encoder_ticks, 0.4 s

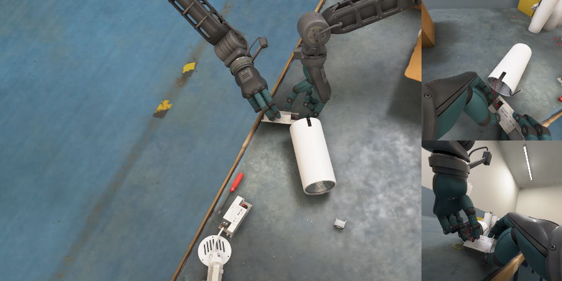R joints 39 5 -97 63 -85 -35 157, 471 211 32, 35 70 -63, 66 29 69, 34, tips 15 22 124, 23 72 125, 6 71 125, -10 43 56. L joints 12 56 -52 116 12 -72 156, 448 268 41, 46 -42 -78, -14 -91 40, 22, tips 15 -21 124, 15 -73 126, 6 -44 74, -10 -40 66. Torso joints 408. Base. Camera 1242 498 1352, -42 -27 -87, -42 90 -8
2487,2102,945,2764,1086,1653,3839,34,15,22,124,23,72,125,6,71,125,-10,43,56,2183,2681,1459,3364,2183,1229,3828,22,15,-21,124,15,-73,126,6,-44,74,-10,-40,66,408,0,0,2048

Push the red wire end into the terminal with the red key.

2487,2103,945,2764,1086,1653,3839,19,18,51,115,22,57,122,5,57,120,-10,43,56,2186,2673,1457,3361,2180,1224,3826,22,15,-21,124,15,-72,125,5,-44,74,-10,-40,67,408,0,0,2048
